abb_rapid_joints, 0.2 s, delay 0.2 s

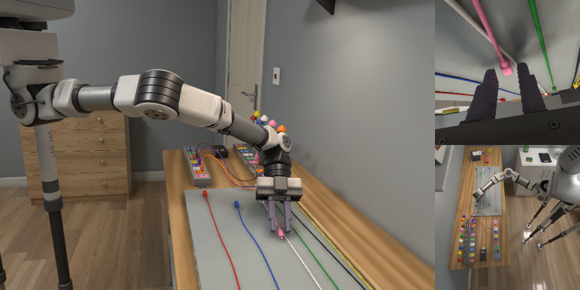R joints 17 100 -123 73 -102 94 -45, 862 -11 39, 12 -70 -71, 99 16 0, 24. Torso joints 641. Base. Camera 837 -734 442, -18 95 -28, 98 19 3
MoveAbsJ [16.7,100.4,-122.5,72.6,-102.2,94.1,-44.6], vmax, fine, tool0;
g_MoveTo 23.7;
Set_torso [640.8];
Set_base [0.0,0.0,0.0];

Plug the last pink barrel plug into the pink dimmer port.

g_MoveTo 0.0;
Set_base [0.0,0.1,0.0];
